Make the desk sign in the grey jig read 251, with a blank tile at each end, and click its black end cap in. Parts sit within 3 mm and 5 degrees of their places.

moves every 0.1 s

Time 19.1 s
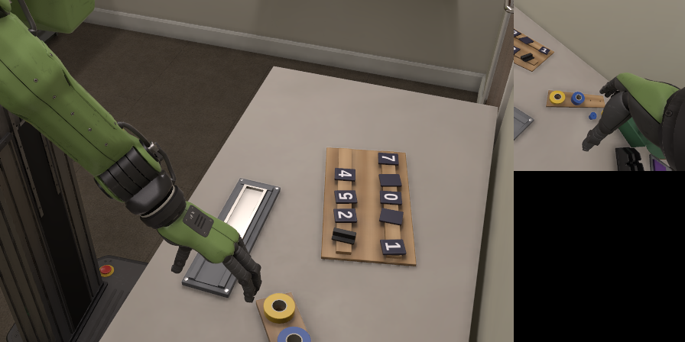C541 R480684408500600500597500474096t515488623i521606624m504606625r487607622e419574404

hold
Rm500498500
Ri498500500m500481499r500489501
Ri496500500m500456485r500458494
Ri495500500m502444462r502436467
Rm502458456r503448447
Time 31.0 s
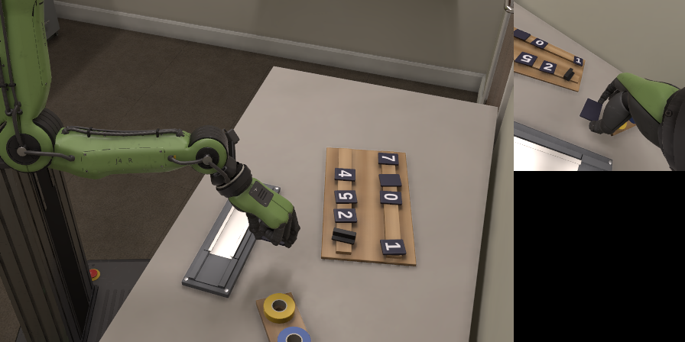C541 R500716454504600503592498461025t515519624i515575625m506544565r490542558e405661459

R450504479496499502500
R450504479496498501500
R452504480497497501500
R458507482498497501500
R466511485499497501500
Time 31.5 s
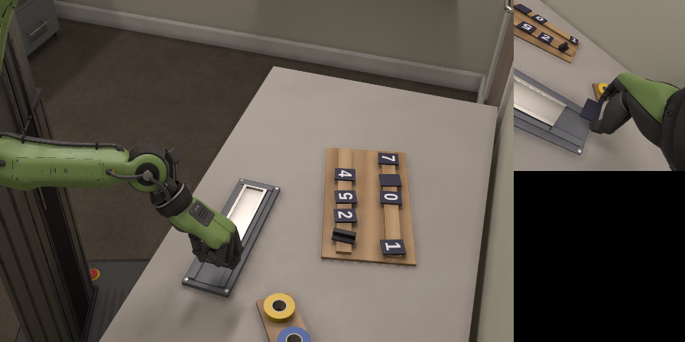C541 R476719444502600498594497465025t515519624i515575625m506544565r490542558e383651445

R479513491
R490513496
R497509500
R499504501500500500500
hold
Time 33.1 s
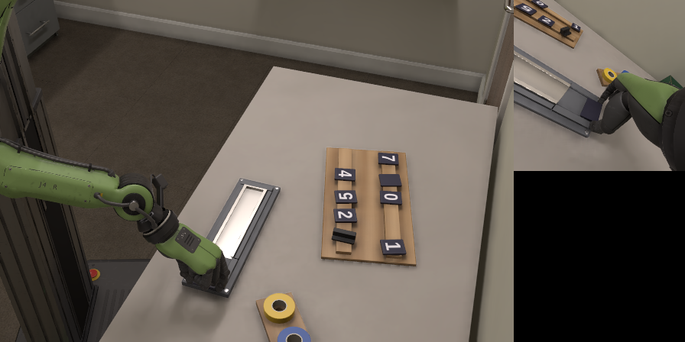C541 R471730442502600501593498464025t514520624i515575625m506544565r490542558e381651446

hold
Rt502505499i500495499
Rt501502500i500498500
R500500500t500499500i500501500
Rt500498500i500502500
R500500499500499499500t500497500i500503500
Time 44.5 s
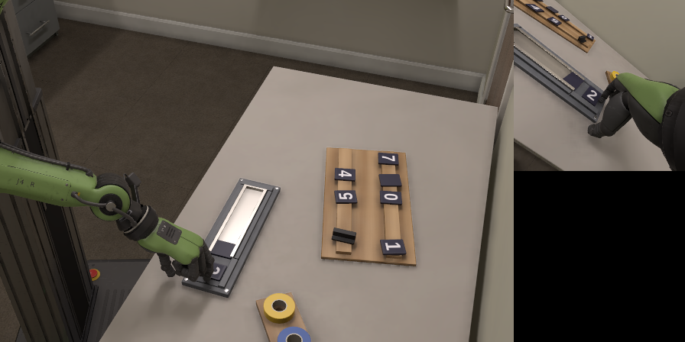C541 R465730448507600501597493478035t515512624i515580626m506544573r490540566e373648447

R510500529502499499500
R509500528502499499500
R508500523
R506498518501499500500
R503493510500500501500
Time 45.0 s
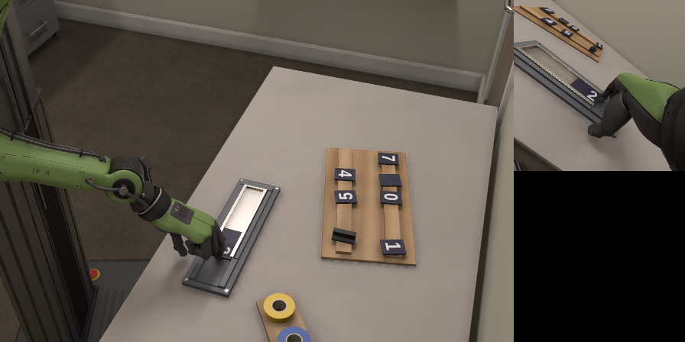C541 R469730460508600503598493480035t515512624i515580626m506544574r490540566e375653457

R501485504500501502500
R503476502500502503500
R508472504500503503500
R519478511500502503500
R531488518
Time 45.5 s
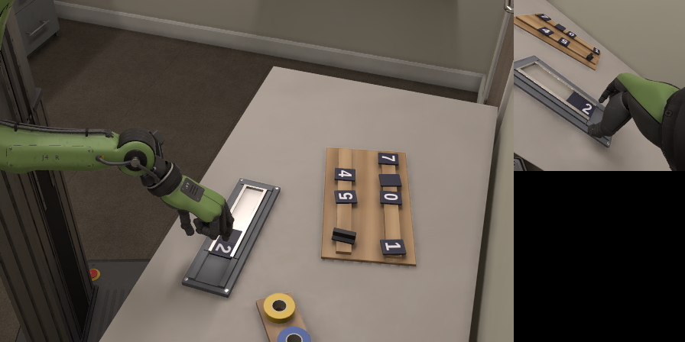C541 R474719463503600503597498476035t515512624i515580626m506544574r490540566e376654457

R541496524501499501500
R547499527502498501500
R549500529502498500500
R549500529503497500500
R549500529503496500500
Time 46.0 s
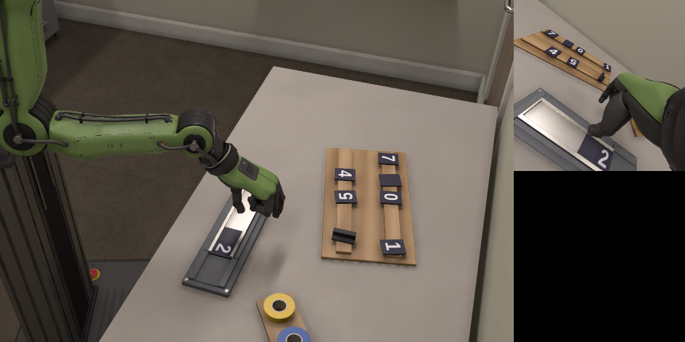C541 R499718478502600507598499480035t515512624i515580626m506544574r490540566e398663473

R549499528503496500500
R549499528502495499500
R549500529502494499500
R549500529501493499500
R548499529501493499500
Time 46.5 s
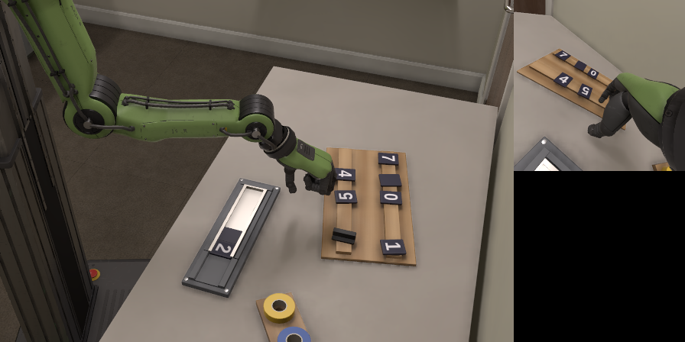C541 R525718493502599510600499491035t515512624i515580626m506544574r490540566e425663485

R547499528500493499500
R543500525500493499500
R532500519499494499500
R520500512499496499500
R509499506
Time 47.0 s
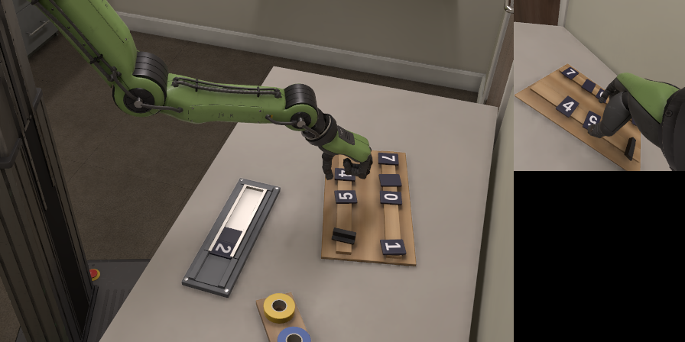C541 R542718503502600509600498501035t515512624i515580626m506544574r490540566e445656490

R502499502
hold
hold
R500505500
R500511500
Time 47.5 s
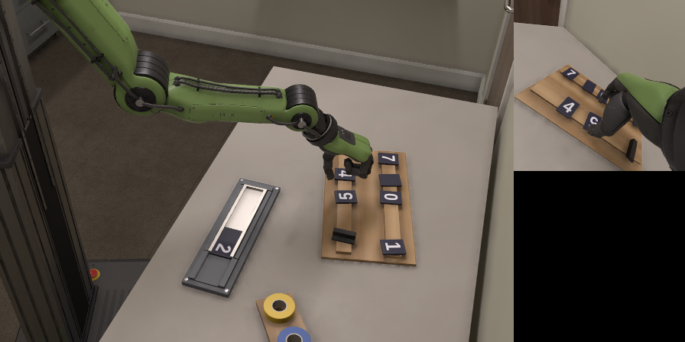C541 R542720503502600509600498501035t515512624i515580626m506544574r490540566e446655491

R500518500
R500523501
R500521501
R500516500
R500511499
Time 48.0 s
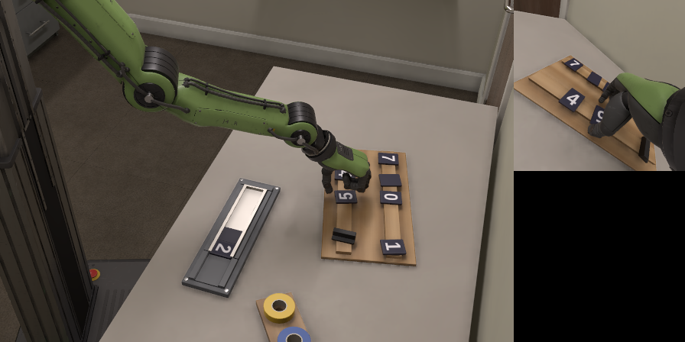C541 R543729503502600509600498500035t515512624i515580626m506544574r490540566e450653490

R500508500
hold
R500501500
R500500500
hold
Rt500504500i500496500
Rt500505500i500495500
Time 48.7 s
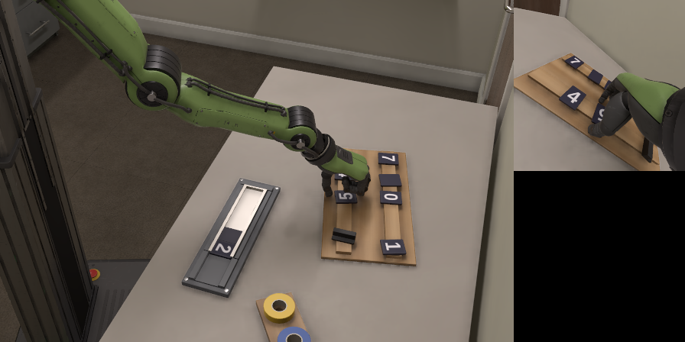C541 R542731503502600509600498500032t515514624i515579626m506544574r490540566e451652490

Ri500495500
Rt500504500i500495500
Rt500504500i500494500
Rt501500500i500498500
Rt501504499i501496499
Rt501506499i501494499m500500497r500500497
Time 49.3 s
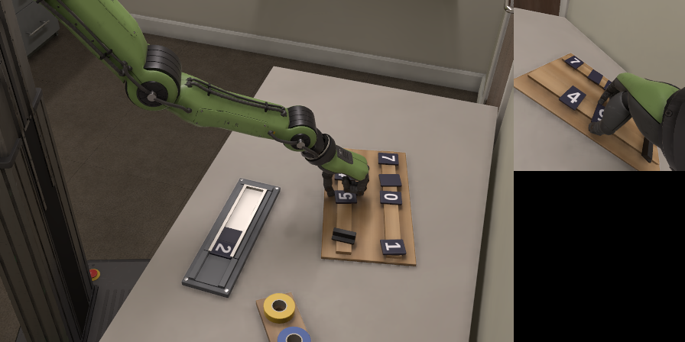C541 R542731503502600509600498500027t515516624i515574626m506544574r490540566e451652490

Rt500507499
Rt500507499i500493499m500500497r500500497
Rm500500497r500500497
Rm500500497
Rm500500497r500500497
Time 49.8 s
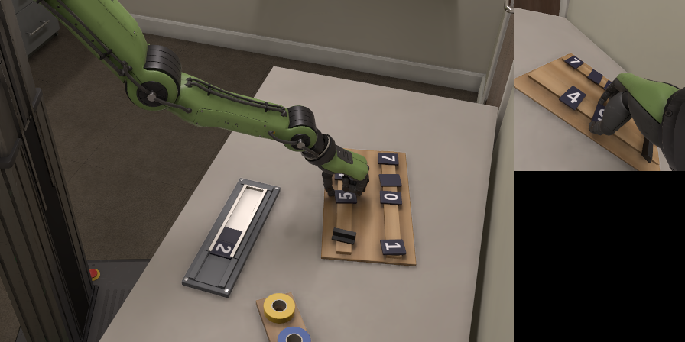C541 R542731503502600509600498500026t515518624i515574625m506544569r490540561e451652490

R500499500
R500494500m500500497r500501498
R499487500
R498477499499498501500
R496471497496495503500
